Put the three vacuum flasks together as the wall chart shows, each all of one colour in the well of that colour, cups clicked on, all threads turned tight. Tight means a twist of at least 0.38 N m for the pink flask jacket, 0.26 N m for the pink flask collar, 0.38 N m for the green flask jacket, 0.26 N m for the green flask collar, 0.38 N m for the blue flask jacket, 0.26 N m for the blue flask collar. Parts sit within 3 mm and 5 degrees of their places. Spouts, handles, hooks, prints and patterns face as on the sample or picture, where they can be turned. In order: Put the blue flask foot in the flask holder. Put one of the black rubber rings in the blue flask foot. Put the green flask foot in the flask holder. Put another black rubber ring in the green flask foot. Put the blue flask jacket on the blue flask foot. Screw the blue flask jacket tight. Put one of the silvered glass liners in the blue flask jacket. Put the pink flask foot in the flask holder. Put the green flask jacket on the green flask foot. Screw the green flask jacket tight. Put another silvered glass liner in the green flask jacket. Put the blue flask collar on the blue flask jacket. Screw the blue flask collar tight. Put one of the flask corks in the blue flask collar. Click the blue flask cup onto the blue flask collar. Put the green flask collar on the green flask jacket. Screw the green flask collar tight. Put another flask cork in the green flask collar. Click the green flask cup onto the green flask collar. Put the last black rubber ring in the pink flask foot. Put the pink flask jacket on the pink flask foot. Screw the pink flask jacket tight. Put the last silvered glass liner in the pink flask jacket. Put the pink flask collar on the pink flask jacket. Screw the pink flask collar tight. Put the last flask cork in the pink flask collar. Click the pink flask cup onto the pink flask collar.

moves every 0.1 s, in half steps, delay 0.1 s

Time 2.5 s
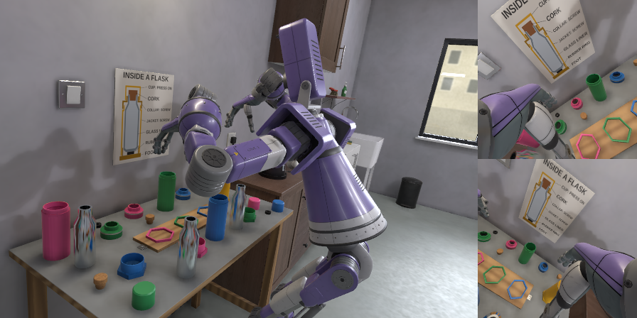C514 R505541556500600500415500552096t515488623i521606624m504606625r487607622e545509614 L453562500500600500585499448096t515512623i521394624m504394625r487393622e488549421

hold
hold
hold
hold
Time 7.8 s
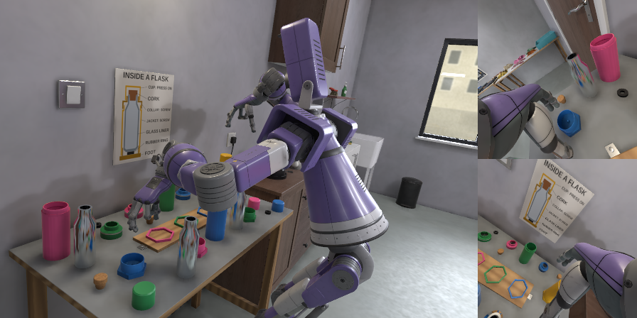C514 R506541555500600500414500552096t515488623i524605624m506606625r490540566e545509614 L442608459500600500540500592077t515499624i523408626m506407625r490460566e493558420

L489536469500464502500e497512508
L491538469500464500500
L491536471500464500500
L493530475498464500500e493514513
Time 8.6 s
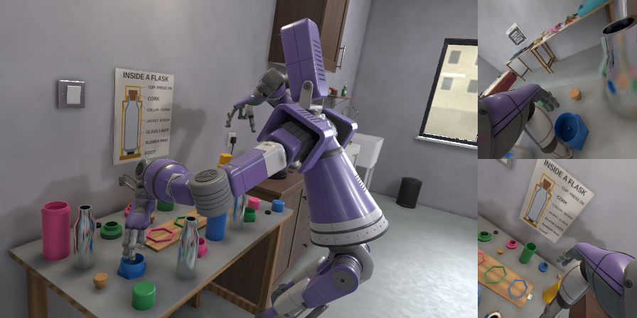C514 R506541555500600500414500552096t515488623i524605624m506606625r490540566e545509614 L438622448500600500486500599077t515499624i523408626m506407625r490460566e489563425

L498506496500486502500
L500502498500496500500
L500498500
hold
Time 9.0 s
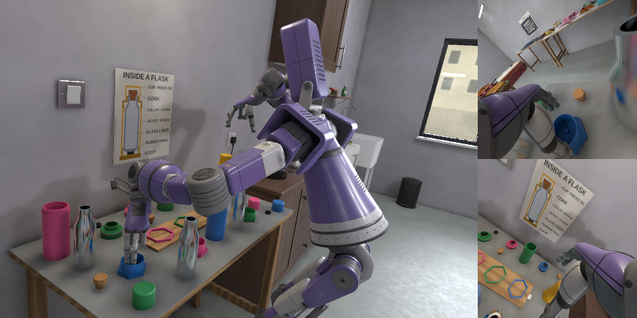C514 R506541555500600500414500552096t515488623i524605624m506606625r490540566e545509614 L438623447500600500476500597077t515499624i523408626m506407625r490460566e489563426

L500506500m500501500
L504518500
L506530501t500497500i500503500m500504500
L504536500
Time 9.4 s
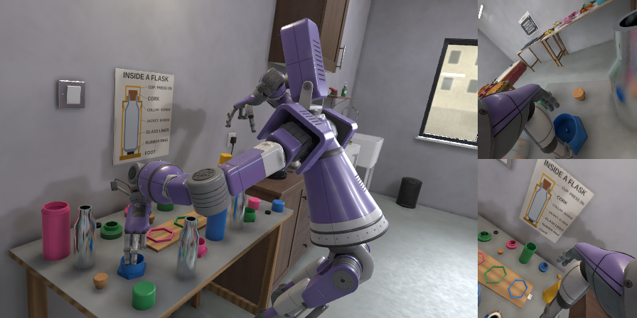C514 R506541555500600500414500552096t515488623i524605624m506606625r490540566e545509614 L438625447500600500476500597076t515499624i523408626m506407625r490460566e489564426

L502532502t500494500m500505500
L502526502t500495500i500503500m500505500
L500516500t500495500m500505500
Lt500495500i500503500m500505500
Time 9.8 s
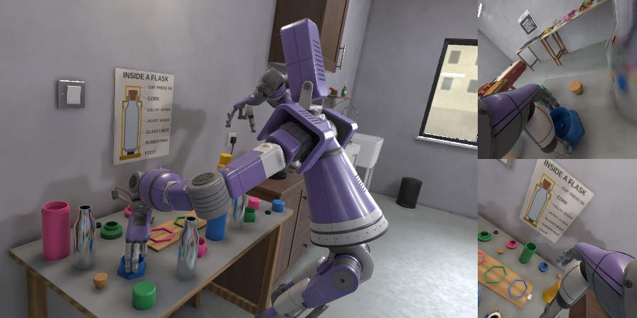C514 R506541555500600500414500552096t515488623i524605624m506606625r490540566e545509614 L439632448500600500476500597066t515493624i523412626m506413625r490460566e489567427

Lt500495500i500503500m500505500
Lt499500500m501500500
Lt500501500i500503500
Li500503500
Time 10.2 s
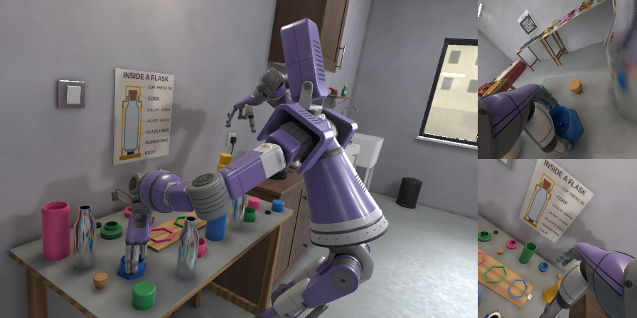C514 R506541555500600500414500552096t515488623i524605624m506606625r490540566e545509614 L439632447500600500476500597062t515492624i523414626m506415625r490460566e489567427

Li500503500
Lt500492500i500501500m500503500
Lt501484499i500504500m499507499r500500497
L500498500t501477498i500508499m499510498
L502488502500506500500t501480498r500500497
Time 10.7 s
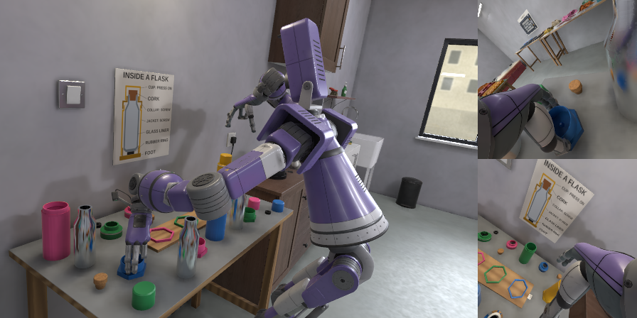C514 R506541555500600500414500552096t515488623i524605624m506606625r490540566e545509614 L439632447500600500476500597059t515489624i524415626m506416625r490460564e489567427

L503474506500516500500t501479498i499511499m500512498r500500497
L510466523500522500500
L521466554500524500500t501479497r500500497
L530472579500526500500r500500497e482490514
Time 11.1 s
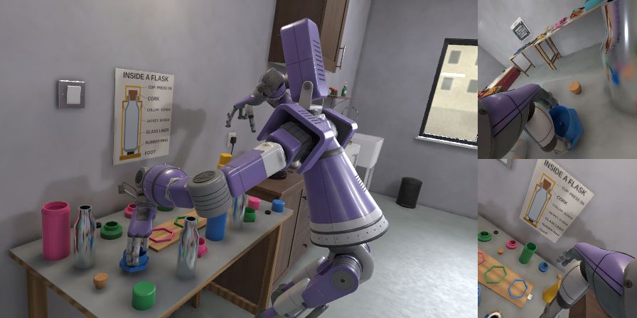C514 R506541555500600500414500552096t515488623i524605624m506606625r490540566e545509614 L441625453500600500491500600058t515489625i523416625m506417625r490460561e489565426

L537484592500526500500e469478525
L539490592500524498500t500479497r500499497e462476534
L539496594500524498500e459482544
L538500596500526498500e458486552
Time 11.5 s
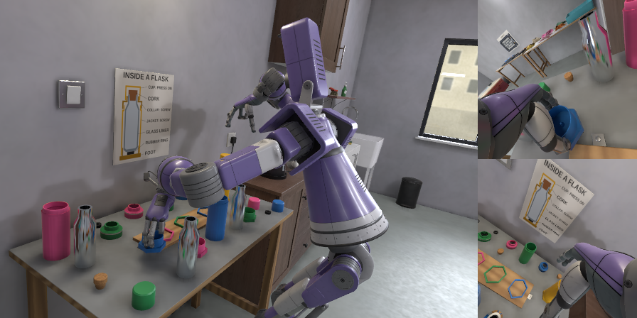C514 R506541555500600500414500552096t515488623i524605624m506606625r490540566e545509614 L449623473500600499510501600058t515489624i523416625m506416625r490459557e482560433

L538500598502526500500r500499499e457488562
L538500596502526500500e461492566
L540502597500526498500e462492577
L540502597500526498500e467496583
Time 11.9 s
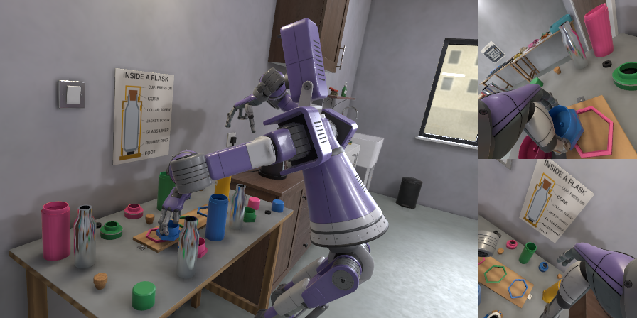C514 R506541555500600500414500552096t515488623i524605624m506606625r490540566e545509614 L458623495500600500530500596058t515489624i523416625m506416625r490458556e473558448

L538502596500524500500e473498586
L539502594500524500500e479500590
L540500599500526498500e484500595
L540500597500526498500e490500594
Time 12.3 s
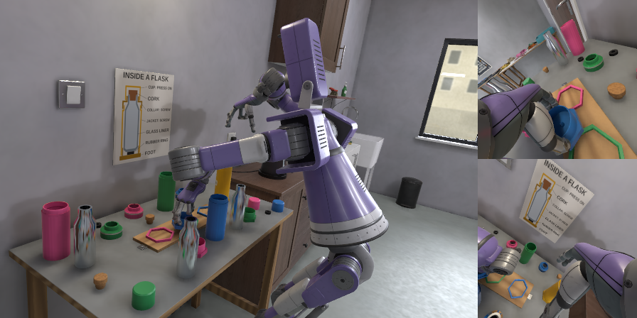C514 R506541555500600500414500552096t515488623i524605624m506606625r490540566e545509614 L467623516500600499547501588058t515489624i523416625m506416625r490458556e468558468

L539502594502526500500e496492596
L538502596502526500500e499476602
L538500596500524500500e505460609
L539500594500524498500e513462606
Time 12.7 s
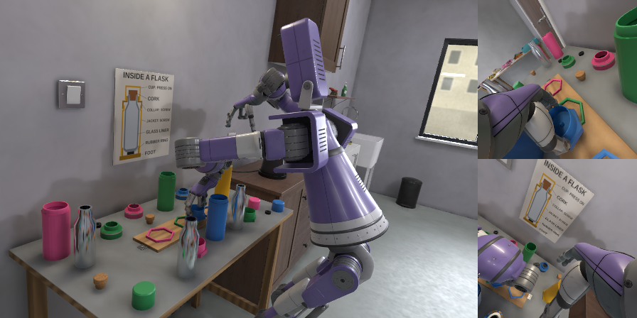C514 R506541555500600500414500552096t515488623i524605624m506606625r490540566e545509614 L475624536500600499563501578058t515489624i523416625m506416625r490458556e469554491

L537500592502526498500e521480593
L532500580502526500500e523496571
L528500563502526500500
L518500540500520500500
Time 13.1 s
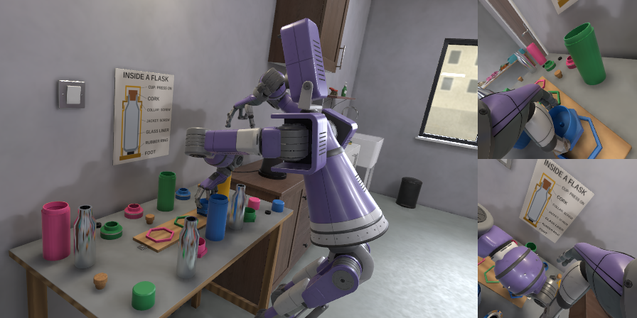C514 R506541555500600500414500552096t515488623i524605624m506606625r490540566e545509614 L482624554500600500577500564058t515489624i523416625m506416625r490458556e473551507

L508500519500512500500
hold
hold
hold
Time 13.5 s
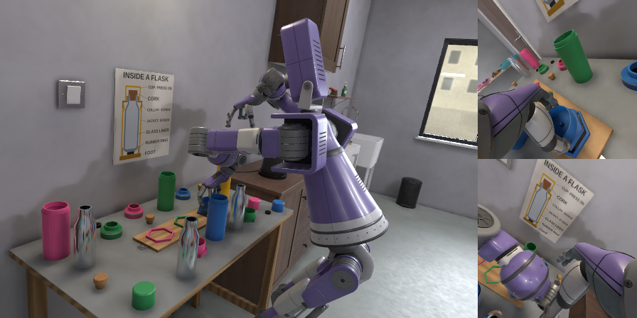C514 R506541555500600500414500552096t515488623i524605624m506606625r490540566e545509614 L483624556500600500580500560058t515489624i523416625m506416625r490458556e474551509

L500506498
L500512496500500498500
L498514496
L498512500
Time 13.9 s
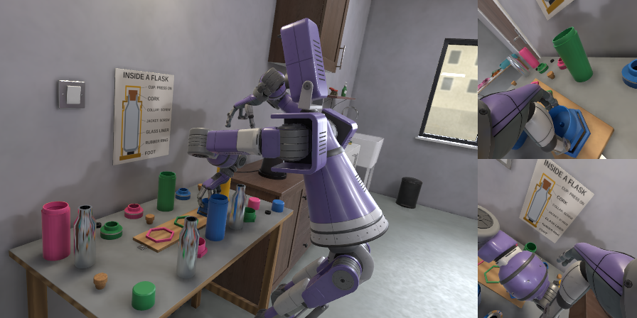C514 R506541555500600500414500552096t515488623i524605624m506606625r490540566e545509614 L483626556501600500580499560058t515489624i523416625m506416625r490458556e474552508

L500514500500502500500
L502514500
L500512500
L500508500
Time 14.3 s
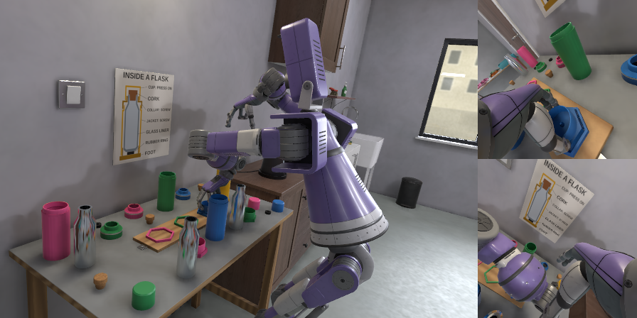C514 R506541555500600500414500552096t515488623i524605624m506606625r490540566e545509614 L483629556501600500581499559058t515489624i523416625m506416625r490458556e475554509

L500506500
hold
hold
R502506516500496500500t500501500m500499500e521498514
R504514535500492500500e549494535
